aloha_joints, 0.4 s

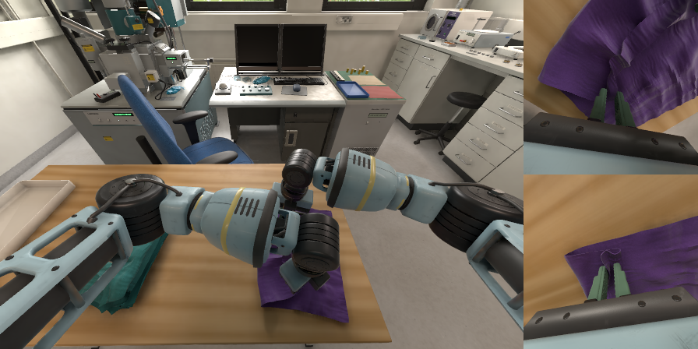R joints 98 24 -85 91 74 -83 -100, 514 -73 16, 2 7 -100, -22 -97 -8, 13. L joints 101 -1 -96 103 71 -86 -40, 339 -97 21, 4 -4 -100, 57 -82 6, 16. Torso joints 409. Base. Head 0 45. Camera 194 0 517, 71 0 -70, 0 -100 0
[1.759, -0.020, -1.676, 1.791, 1.231, -1.506, -0.704, 0.15, 1.716, 0.417, -1.489, 1.594, 1.290, -1.455, -1.746, 0.12, 0.409, 0.000, 0.000, 0.000, 0.001, 0.782]

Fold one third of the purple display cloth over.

[1.759, -0.017, -1.675, 1.791, 1.249, -1.516, -0.708, 0.06, 1.720, 0.418, -1.495, 1.591, 1.293, -1.470, -1.747, 0.06, 0.408, 0.000, 0.000, 0.000, 0.001, 0.782]
